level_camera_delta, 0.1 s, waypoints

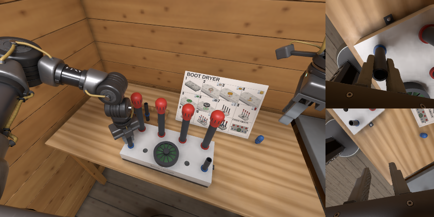R 318 271 237, 1 100 0, 65 0 76, 34. L -153 560 338, 0 100 0, 83 0 55, 21. Base. Camera 694, 0 73 69, 100 0 0

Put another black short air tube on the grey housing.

R500500500500500500500 L500502500500500500479 B500500500
